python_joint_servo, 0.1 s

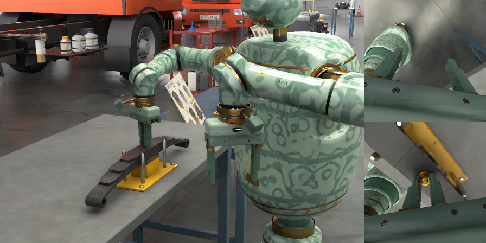R joints 34 89 -34 136 -129 103 5, 320 -364 117, 0 0 -100, 17 -99 0, 16. L joints 109 65 -88 121 142 -121 -11, 406 292 228, -1 -1 -100, 95 -31 -1, 79. Torso joints 304. Base. Camera 989 1192 619, -44 -86 -25, -89 46 0
right.servo_j([0.601, 1.550, -0.595, 2.374, -2.245, 1.798, 0.087])
right.gripper.move(0.016)
left.servo_j([1.908, 1.142, -1.543, 2.108, 2.478, -2.106, -0.186])
left.gripper.move(0.079)
torso.move(0.304)
base.move(0.000, 0.000, 0.000)

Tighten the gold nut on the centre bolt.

right.servo_j([0.589, 1.549, -0.584, 2.369, -2.252, 1.784, 0.570])
right.gripper.move(0.000)
left.servo_j([1.907, 1.137, -1.543, 2.104, 2.478, -2.107, -0.186])
